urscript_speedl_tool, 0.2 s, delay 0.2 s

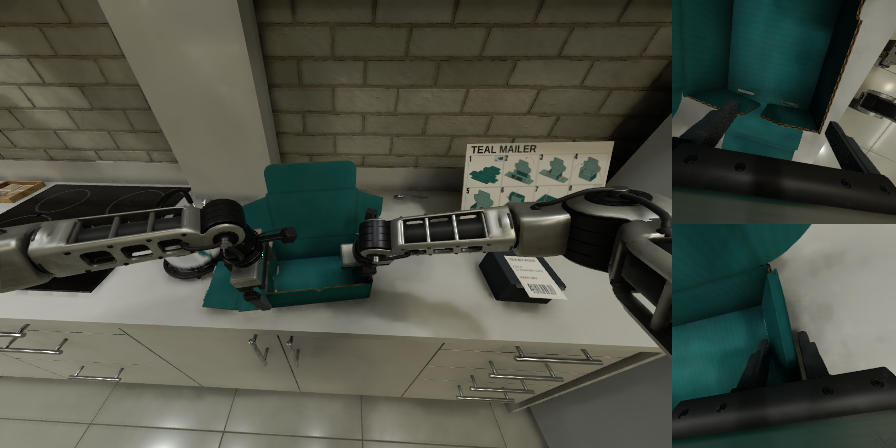R 62 470 374, -4 90 44, 99 0 10, 35. L -156 433 300, 8 98 19, 11 18 -98, 110. Base. Head 0 41. Camera 1324, 0 66 75, 100 0 0

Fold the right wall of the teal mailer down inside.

speedl(in_tool([0.002, -0.006, 0.002, 0.00, 0.00, 0.00]), a=5) # right
rq_move(174) # right
speedl(in_tool([0.002, -0.016, 0.004, 0.00, 0.00, 0.00]), a=5) # left
rq_move(32) # left
set_base([0.000, 0.000, 0.00])
set_head([0.00, 0.00])
